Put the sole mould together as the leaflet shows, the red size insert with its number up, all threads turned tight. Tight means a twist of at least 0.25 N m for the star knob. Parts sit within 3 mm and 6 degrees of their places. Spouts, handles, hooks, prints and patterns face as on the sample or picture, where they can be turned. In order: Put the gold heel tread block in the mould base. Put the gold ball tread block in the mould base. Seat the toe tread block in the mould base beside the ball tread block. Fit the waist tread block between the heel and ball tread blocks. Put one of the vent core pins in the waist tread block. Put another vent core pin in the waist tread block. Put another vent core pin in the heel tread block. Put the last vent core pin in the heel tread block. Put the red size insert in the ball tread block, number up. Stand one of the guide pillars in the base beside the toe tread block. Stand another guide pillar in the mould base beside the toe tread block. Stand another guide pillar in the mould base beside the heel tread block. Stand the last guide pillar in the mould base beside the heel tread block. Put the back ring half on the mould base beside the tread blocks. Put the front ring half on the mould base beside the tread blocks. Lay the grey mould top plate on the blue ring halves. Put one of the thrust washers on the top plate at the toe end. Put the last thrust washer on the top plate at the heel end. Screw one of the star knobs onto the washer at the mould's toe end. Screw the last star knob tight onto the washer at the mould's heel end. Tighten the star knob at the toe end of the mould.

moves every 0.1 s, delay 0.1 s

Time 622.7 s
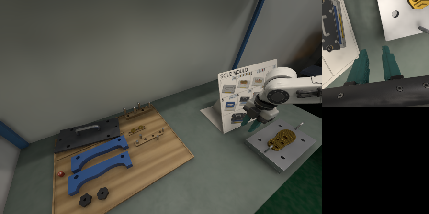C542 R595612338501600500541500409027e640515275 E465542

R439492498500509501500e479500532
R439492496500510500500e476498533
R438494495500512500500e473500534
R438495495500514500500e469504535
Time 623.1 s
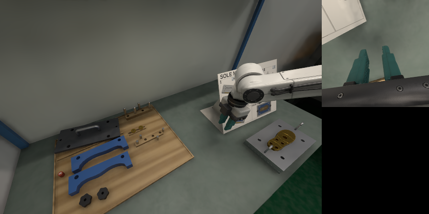C542 R568609338501600500528500404027e630515289 E465542

R438497496500515501500e466506535
R439500497500517501500e462509535
R439504498500521500500e458512535
R438508498500525500500e455515533
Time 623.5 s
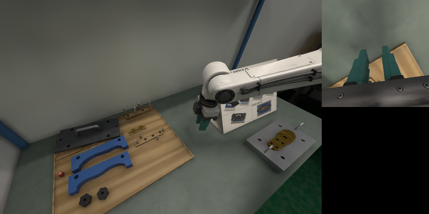C542 R542607336500600500506500400027e616518304 E465542

R439512499500527501500e452520530
R441515500500530501500e451522526
R446517501500530500500
R453517501500527500500
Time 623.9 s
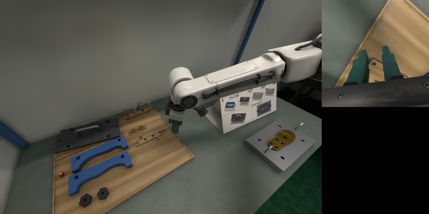C542 R515613335500600500467500406027e595525317 E465542

R465513502501522501500
R477509501501515501500
R488505501500508500500
R495501500500503500500
